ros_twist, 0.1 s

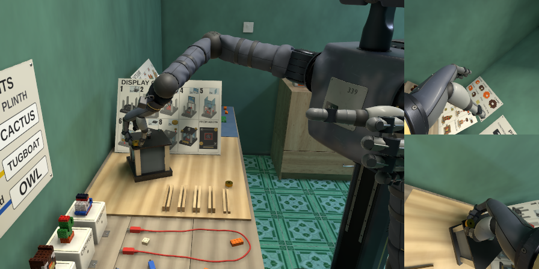R 592 -359 155, 1 1 -100, 70 -72 0, 18, tips 15 30 124, 23 63 125, 6 64 125, -10 43 56, -22 42 51. L 516 365 481, 95 -28 14, -25 -95 -21, 96, tips 15 12 123, 21 -106 124, 4 -106 125, -13 -107 122, -28 -104 102. Base. Camera 792 610 608, -37 -84 -40, -92 40 3

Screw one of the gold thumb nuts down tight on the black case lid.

right_twist: {linear: {x: 0.007, y: 0.000, z: 0.000}, angular: {x: -0.01, y: 0.00, z: -2.02}}
right_gripper: {position: 0.003}
right_thumb: {thumb_x: 0.000, thumb_y: 0.000, thumb_z: 0.000}
right_index: {index_x: 0.000, index_y: 0.000, index_z: 0.000}
right_middle: {middle_x: 0.000, middle_y: 0.000, middle_z: 0.000}
right_ring: {ring_x: 0.000, ring_y: 0.000, ring_z: 0.000}
right_little: {little_x: 0.000, little_y: 0.000, little_z: 0.000}
left_twist: {linear: {x: 0.000, y: 0.000, z: 0.000}, angular: {x: 0.00, y: 0.00, z: 0.00}}
left_gripper: {position: 0.096}
left_thumb: {thumb_x: 0.000, thumb_y: 0.000, thumb_z: 0.000}
left_index: {index_x: 0.000, index_y: 0.000, index_z: 0.000}
left_middle: {middle_x: 0.000, middle_y: 0.000, middle_z: 0.000}
left_ring: {ring_x: 0.000, ring_y: 0.000, ring_z: 0.000}
left_little: {little_x: 0.000, little_y: 0.000, little_z: 0.000}
cmd_vel: {linear: {x: 0.000, y: 0.000}, angular: {z: 0.00}}
